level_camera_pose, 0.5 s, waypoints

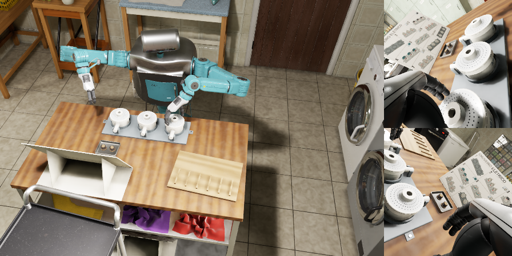R -500 1266 1443, 0 100 0, 29 0 -96, 46, tips 15 16 124, 21 77 125, 4 77 125. L -63 1323 1357, 1 100 0, 79 -1 61, 84, tips 15 3 124, 21 -96 125, 4 -97 125. Base. Camera 1418, 2 72 70, 100 -2 0
R375817611500600500529500404046t500500500i500500500m500500500 L484831589501600500579499561084t500500500i500500500m500500500 B500500500

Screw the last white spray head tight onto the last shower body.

Ri500501500 L482831587499600500562500579088t500502500i500498500m500499500
